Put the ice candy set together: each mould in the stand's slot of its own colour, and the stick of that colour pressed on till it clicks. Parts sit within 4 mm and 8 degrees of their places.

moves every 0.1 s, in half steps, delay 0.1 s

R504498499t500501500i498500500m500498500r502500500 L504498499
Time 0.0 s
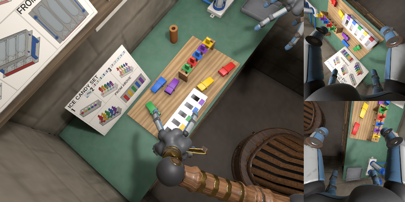C570 R616717407465594498472491596195t500390679i609500679m500609679r391500679e716691348 L500723293505583556566539436195t500610679i610500679m500390679r390500679e593690224

Rt500505501i492500502m500492502r508500502
Rt500527508i483500505m500483505r517500505
Rt500527507i482500504m500482504r518500504 L502496500
R502500500t500527506i482500504m500482504r518500504
Rt500531501i482500503m500482503r518500503
Rt500535497i482500502m500482502r518500502
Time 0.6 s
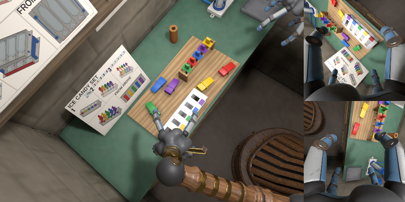C570 R616717407465594498472491596145t500423687i587500684m500587684r413500684e716691349 L500723293505583556566539436195t500610679i610500679m500390679r390500679e593690224

R504498499t500535494i482500501m500482501r518500501
Rt500533489i482500500m500482500r518500500
Rt500532486i482500499m500482499r518500499
Rt500529484i483500498m500483498r517500498
Rt500523488i484500498m500483498r516500498
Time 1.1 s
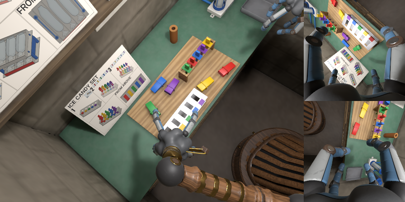C570 R616717407465594498472491596068t500475676i562500685m500562685r438500685e716691348 L500723293505583556566539436195t500610679i610500679m500390679r390500679e593690224

Rt500519489i488500497m500483496r512500497
Rt500517490i491500497m500483496r509500497
Rt500516489i494500497m500484495r506500497
Rt500517482i495500497m500484494r505500497
R506498499t500518480i496500498m500484494r504500498
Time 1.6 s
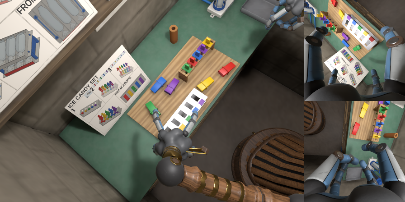C570 R616717407465594498472491596004t500511655i543500681m500534679r457500681e716691348 L500723293505583556566539436195t500610679i610500679m500390679r390500679e593690224

Rt500517481m500485493
Rt500514480m500485492
Rm500486491
Rt500504491m500486491
Rt500501494m500487490 B501501500
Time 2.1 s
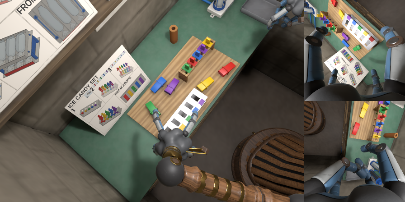C570 R616717407465594498472491596000t500533626i540500679m500513669r460500679e716691348 L500723293505583556566539436195t500610679i610500679m500390679r390500679e593690224

Rm500487490 B506505500
Rm500488490 B514512500
Rt500501499m500488489 B523520500
Rt500501501m500489489 B532528500
Rm500489489 B539534500
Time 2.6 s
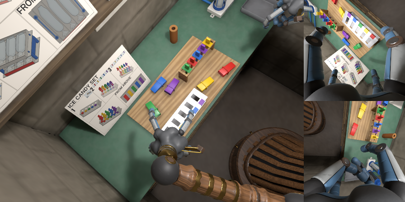C570 R608717409464593498472491596000t500533620i540500679m500499657r460500679e704691351 L492722295505583556566539436195t500610679i610500679m500390679r390500679e580690226

Rm500489489 B543538500
Rm500490488 B545539500
Rm500490488 B545539500
Rm500490488 B543537500
Rt500501501m500491488 B538533500
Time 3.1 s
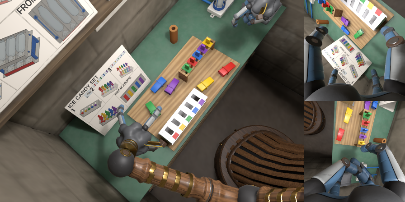C570 R577717414465594498472491596000t500533619i540500679m500496650r460500679e678691355 L461723300505583556566539436195t500610679i610500679m500390679r390500679e555690231

Rm500491488 B533528500
Rm500491488 B526522500
Rm500491488 B517515500
Rt500501504m500491488 B507507500
Rm500492488
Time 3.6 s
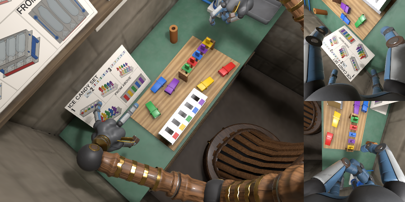C570 R555717417465594498472492596000t500534617i540500679m500494644r460500679e656691358 L439723304506583556566539436195t500610679i610500679m500390679r390500679e533690234

Rm500492488
Rm500492488
Rm500492488
Rt500500504m500492488
hold
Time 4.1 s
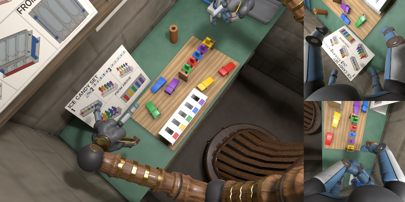C570 R557717417465594498472491596000t500535616i540500679m500494641r460500679e657691358 L441722303505583556566539436195t500610679i610500679m500390679r390500679e533690234

R502498498
hold
Rt500500505
R504498499t500500506
R495486493 L501482496497498505500
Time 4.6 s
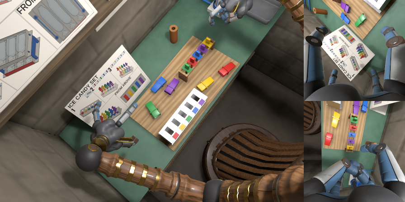C570 R556717417465594498472491596000t500535616i540500679m500494639r460500679e656691358 L440723303505583556566539436195t500610679i610500679m500390679r390500679e533690234

R484472480502498498500 L495464493494496511500
R469470463507496497500 L492444488492496519500
R454478447507496497500t500499505 L491428484489494524500
R443488433507494495500t500499504 L492418480488492528500
R438496425507494495500 L492412480487492530500
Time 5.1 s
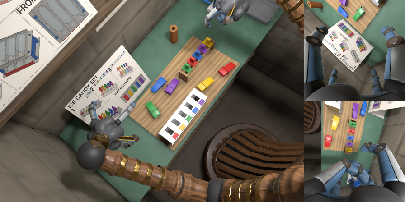C570 R547711408467594501469488594000t500535616i540500679m500494640r460500679e652690361 L437709300489587549562544436195t500610679i610500679m500390679r390500679e535691235

R434502425507494497500t500500505e470492516 L490410481485490530500
R434506425509496498500t500500506e467488520 L490410481485490530500
R434508425509496498500e460488516 L490410481487492532500e486494489
R434510425507494497500e454486515 L490410481487492532500
R436514425507494497500e450482516 L488410479487492532500
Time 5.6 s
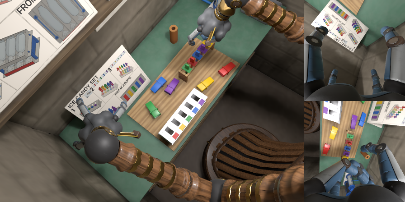C570 R530713389471596507465483592000t500535616i540500679m500493639r460500679e644688364 L433687295463585537555552434195t500610679i610500679m500390679r390500679e534690234

R436514427509494498500 L490410481487492532500
R436518425507494497500t500499505 L491416484487492530500
R436520427507494497500t500499504 L491426484488492526500
R438520427507494497500 L493442486491494521500
R438520427507494497500t500500505e430470503 L496456491495496515500
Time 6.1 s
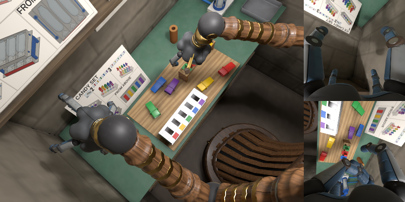C570 R510718367476596513458478588000t500534615i540500679m500493639r460500679e625681367 L428662289436574522544558431195t500610679i610500679m500390679r390500679e528688232

R438524427507494497500t500500506e424466500 L501474494498498510500
R437526429507494497500 L504490499
R438528427507494497500 L504498501
R439530430505494495500
R439534430505494495500
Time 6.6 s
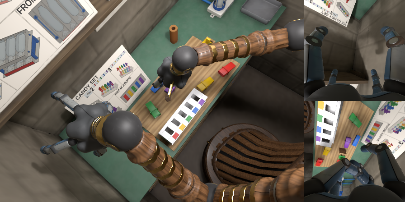C570 R493725349479596518453474585000t500535615i540500679m500493639r460500679e608674364 L427658288432571520541559431195t500610679i610500679m500390679r390500679e527687232

R441538432507494497500t500499505e422458461
R447542440506494499500t500499504
R456544450504494499500
R471540463502496498500t500500505
R486534481502498498500t500500506m500493489
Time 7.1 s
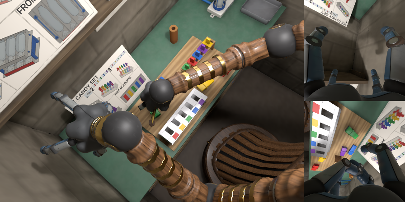C570 R476738330483596524447471580000t500534615i540500679m500493639r460500679e585662350 L427658288432571520541559431195t500610679i610500679m500390679r390500679e527687232

R497522493500498500500
hold
hold
hold
Rt500499505
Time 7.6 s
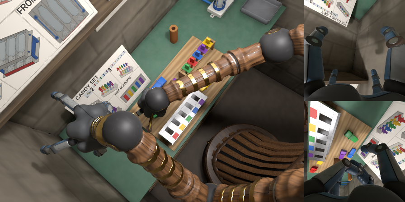C570 R475742329484596524447471579000t500535615i540500679m500493640r460500679e584661348 L427658288432571520541559431195t500610679i610500679m500390679r390500679e527687232

hold
L505496497
R502498500
R502498500t500500506 L506496499
hold
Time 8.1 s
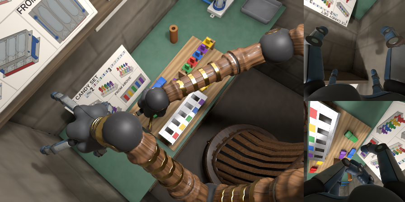C570 R475742329484596524447471579000t500535615i540500679m500493639r460500679e584661348 L427658288432571520541559431195t500610679i610500679m500390679r390500679e527687232

hold
hold
R504500499 L504500499
R504508499t500499505e492504498 L504508499e493506494
R504520499m500493490e492516498 L504518499e491520494
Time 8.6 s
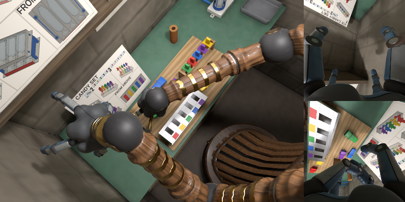C570 R475742329484596524447471579000t500535615i540500679m500494640r460500679e584661348 L427658288432571520541559431195t500610679i610500679m500390679r390500679e528688232

R502532500e494530499 L502530498e493532496
R502540500e495536497 L502542500e500540500
R504550501t500499506e495538493 L504550501e509546504
R504546499m500493490e495538493 L504544499e505542503
R504538499t500500507e495536497 L504538499e498538500
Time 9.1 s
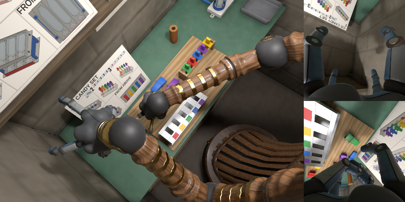C570 R475755329484596524447471579000t500535615i540500679m500493639r460500679e584673348 L427671288432571520541559431195t500610679i610500679m500390679r390500679e529700232

R504534501m500493490e495536497 L504536499e495538497
R504538501e495536497 L504538499e496538499
R502540498t500499505e495536497 L504538499e496538499
R502538500e495536497 L504538499e496540499
R502536500e495536497 L502538498e494538499
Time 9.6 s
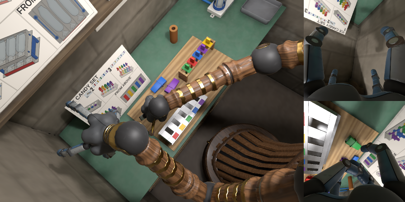C570 R475765329484596524447471579000t500535615i540500679m500493640r460500679e584681348 L427681288432571520541559431195t500610679i610500679m500390679r390500679e529708232

R504536501e495536497 L504536501e494538499
R504536499t500499506e495536497 L504536501e494538499
R504538499e495536497 L504538499e496540499
R504540501t500500507e495536497 L504540499e496540499
R502536500e495536497 L504536499e495538497
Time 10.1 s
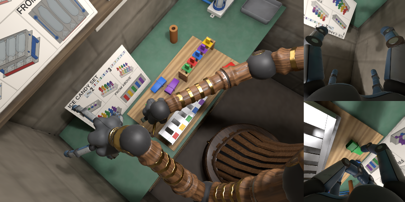C570 R475776329484596524447471579000t500535615i540500679m500493639r460500679e584693348 L427692288432571520541559431195t500610679i610500679m500390679r390500679e529720232

R502528498e496536499 L502528498e485534495
R504516499t500499505e496526501 L502516498e483522494
Le489508496
R502498500
L506498501
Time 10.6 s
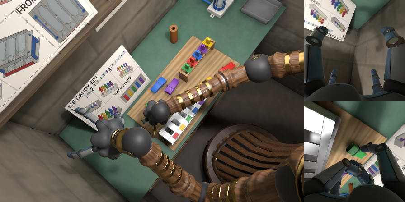C570 R475781329484596524447471579000t500535615i540500679m500493639r460500679e584701348 L427697287432571520541559431195t500610679i610500679m500390679r390500679e527727231

Rt500499506
Rt500500507
R502502500
R503512503
R503524505
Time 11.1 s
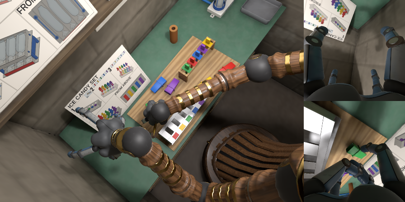C570 R475783329484596524447471579000t500535615i540500679m500493639r460500679e584701348 L427697288432571520541559431195t500610679i610500679m500390679r390500679e527727231

R503534505t500499505
R501536504
R501534504
R499528504
R502518502t500499506
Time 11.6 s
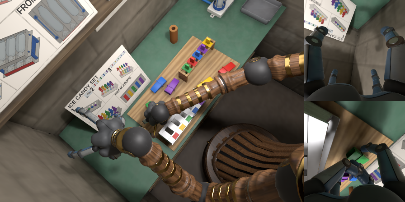C570 R474792330484596524447471579000t500535615i540500679m500493639r460500679e583701345 L427697288432571520541559431195t500610679i610500679m500390679r390500679e527727231

R504508501t500499507
R504504501
R502500500m500493490
hold
Rt500499505
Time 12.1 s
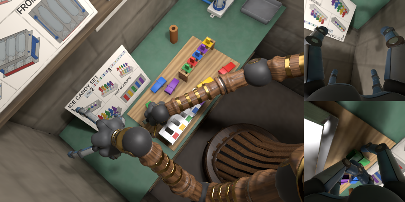C570 R474794331484596524447471579000t500535615i540500679m500493640r460500679e583701344 L427697288432571520541559431195t500610679i610500679m500390679r390500679e527727231

Ri493500501r507500501
hold
Ri492500500r508500500
Rt500500506i491500498r509500498
Rt500500507m500493489
Ri496500499r504500499
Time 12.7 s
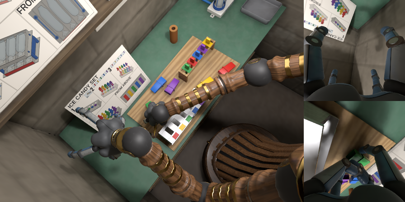C570 R474794331484596524447471579000t500535615i531500680m500493639r469500680e583701344 L427697288432571520541559431195t500610679i610500679m500390679r390500679e527727231

Ri495500499r505500499
Ri493500499r508500499
Rt500499505i491500497r510500497
Ri489500496r511500496
Ri488500494r512500494
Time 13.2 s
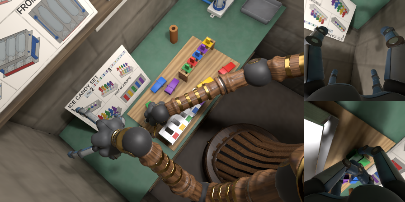C570 R474794331484596524447471579000t500535615i529500680m500493639r471500680e583701344 L427697288432571520541559431195t500610679i610500679m500390679r390500679e527727231

Ri487500493
hold
R504490501t500499503i499500500m500499498r501500500
R504470501
R504446501
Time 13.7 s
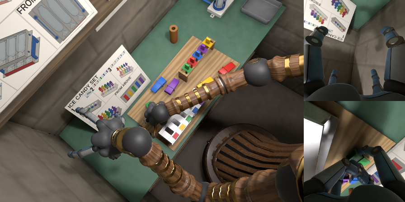C570 R474793331484596524447471579000t500535615i529500679m500493639r471500680e583701344 L427698288432571520541559431195t500610679i610500679m500390679r390500679e527727231

R502424498m500499498r502500499e495488523
R504416499502496500500t500499501i498500499m500499498
R506424501504484501500
R510442500504474501500
R515454499505466503500
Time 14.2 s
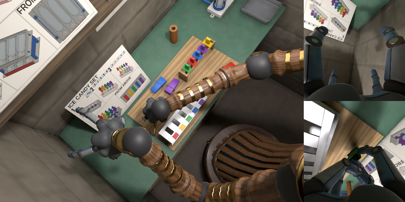C570 R474775331481595524443469576000t500534614i530500680m500494640r470500680e585701352 L427698288432571520541559431195t500610679i610500679m500390679r390500679e527727231

R518460500505464505500
R522464501505464505500
R526466502505462505500e532510540
R528468502505462505500
R530470502503464507500
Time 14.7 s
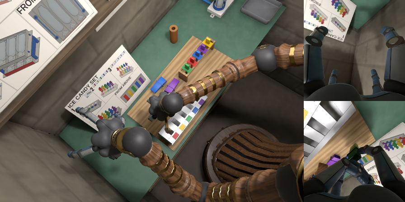C570 R479764331469593520422463551000t500534614i530500680m500493640r470500680e594705362 L427697288432571520541559431195t500610679i610500679m500390679r390500679e527727231

R532472503503464507500
R532472503503464507500
R535474501501464506500
R536476502501462506500e543506538
R536476504501462506500
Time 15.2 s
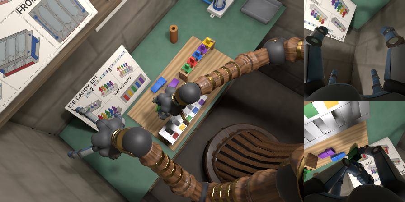C570 R486756331457590509412456520000t500534614i530500680m500494640r470500680e608710371 L427698288432571520541559431195t500610679i610500679m500390679r390500679e527727231

R536478504501464506500
R536480504501464506500
R538480504499464506500
R538482502497462505500e543494538
R540484503497462505500e543490540
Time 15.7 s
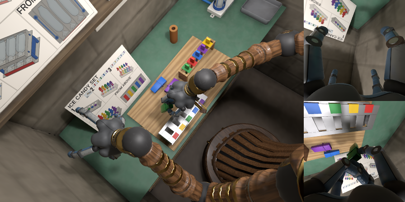C570 R497750331450586492415450485000t500534614i530500680m500494640r470500680e625712383 L427698288432571520541559431195t500610679i610500679m500390679r390500679e527727231

R540486504499464506500e541490537
R540488504497464505500
R540492504497462505500
R542498505495462505500
R540506504495462505500
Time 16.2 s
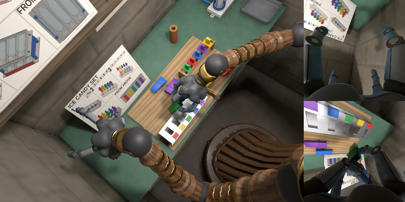C570 R507747331451583472429444458000t500534614i530500680m500494640r470500680e637710392 L427698288432571520541559431195t500610679i610500679m500390679r390500679e527727231

R536512506495464505500
R525520505495466505500
R516524503495470503500
R510522502496478501500
R506516501498484502500
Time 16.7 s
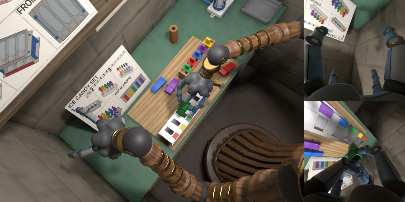C570 R514751332458579456446439441000t500534614i530500680m500494640r470500680e642707396 L427697288432571520541559431195t500610679i610500679m500390679r390500679e527727231

hold
hold
R509504506t500500504m500493489
R514512511498500500500t500500505
R517514514t500500506m500493489e513498505
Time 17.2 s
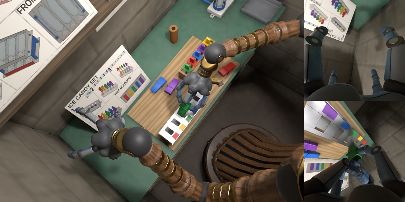C570 R515754332461579452451438438000t500534615i530500680m500493640r470500680e642707397 L427698288432571520541559431195t500610679i610500679m500390679r390500679e527727231

R516514514t500500506m500493489
R510514510500500498500t500500507
R506516501
R499522496
R494532489
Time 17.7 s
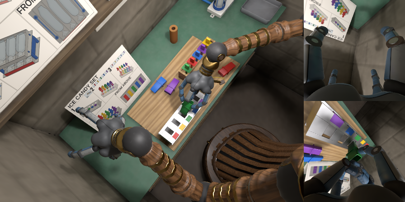C570 R518758335462579451450438439000t500535615i530500680m500493638r470500680e645707397 L427697288432571520541559431195t500610679i610500679m500390679r390500679e527727231

R485532476
R476526468
R478528469
R485534474
R493536486
